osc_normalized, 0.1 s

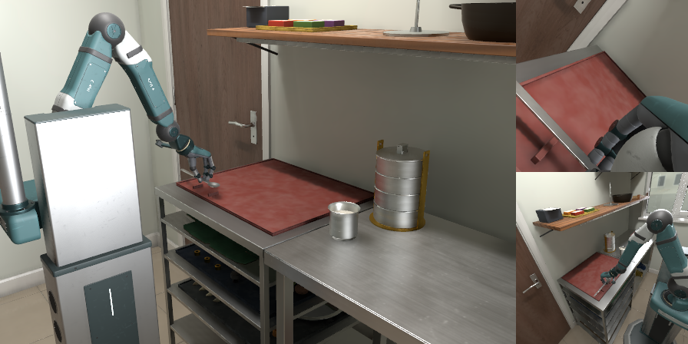R 94 -458 59, -2 -9 -100, 7 -99 9, 6, tips 15 36 124, 20 57 125, 4 57 125. Base. Camera -1343 398 636, 75 -58 -32, -61 -79 -2

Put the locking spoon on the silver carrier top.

[0.000, 0.000, 0.000, 0.000, 0.000, 0.000, 1.00, 0.000, 0.000, 0.000, 0.000, 0.000, 0.000, 0.000, 0.000, 0.000, -0.055, 0.000, -0.001]
